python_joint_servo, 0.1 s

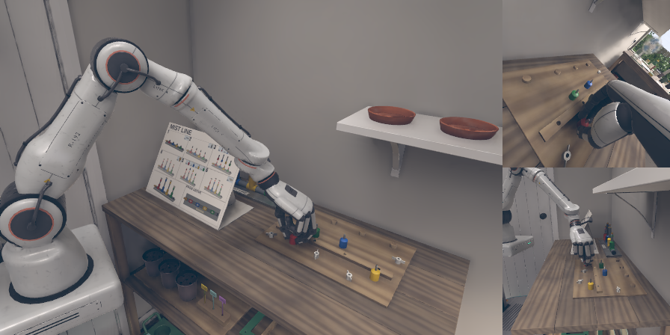R joints 5 30 105 -68 36 85, 690 -139 39, 0 0 -100, 62 -79 0, 14, tips 21 49 176, 34 83 178, 9 85 177, -14 57 91, -30 56 81. Torso joints 488. Base. Camera 110 -727 639, 52 74 -41, 82 -57 2
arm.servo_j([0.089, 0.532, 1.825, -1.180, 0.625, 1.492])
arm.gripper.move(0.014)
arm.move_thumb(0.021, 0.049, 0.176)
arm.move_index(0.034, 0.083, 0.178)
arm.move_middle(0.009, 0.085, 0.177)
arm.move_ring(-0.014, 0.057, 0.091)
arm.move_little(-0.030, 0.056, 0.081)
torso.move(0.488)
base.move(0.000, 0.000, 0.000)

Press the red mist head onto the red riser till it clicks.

arm.servo_j([0.090, 0.511, 1.825, -1.155, 0.637, 1.454])
arm.gripper.move(0.000)
arm.move_thumb(0.023, 0.067, 0.171)
arm.move_index(0.032, 0.075, 0.175)
arm.move_middle(0.008, 0.078, 0.175)
arm.move_ring(-0.014, 0.057, 0.087)
arm.move_little(-0.029, 0.057, 0.077)
